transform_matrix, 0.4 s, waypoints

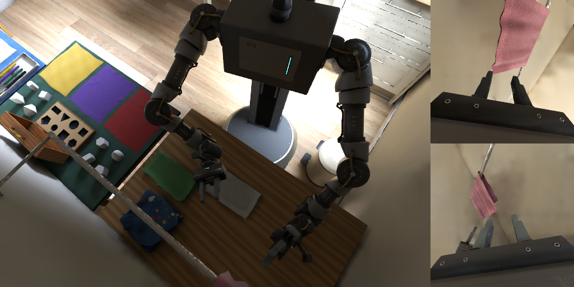R 647 -24 1079, 85 38 37, 50 -82 -30, 40. L 750 214 1083, 68 -42 60, -62 12 78, 40. Base. Camera 757 115 1949, -32 -21 -93, -37 92 -8
right matrix: -0.189 0.496 0.848 0.647 -0.435 -0.816 0.380 -0.024 0.880 -0.297 0.370 1.079; gripper: 0.040
left matrix: 0.398 -0.618 0.678 0.750 0.900 0.122 -0.418 0.214 0.175 0.777 0.605 1.083; gripper: 0.040
base: 0.000 0.000 0.000

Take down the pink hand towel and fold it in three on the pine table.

right matrix: -0.187 0.502 0.844 0.647 -0.432 -0.814 0.388 -0.024 0.882 -0.292 0.369 1.079
left matrix: 0.399 -0.618 0.677 0.750 0.900 0.123 -0.418 0.215 0.175 0.776 0.605 1.083
base: 0.093 0.006 0.124
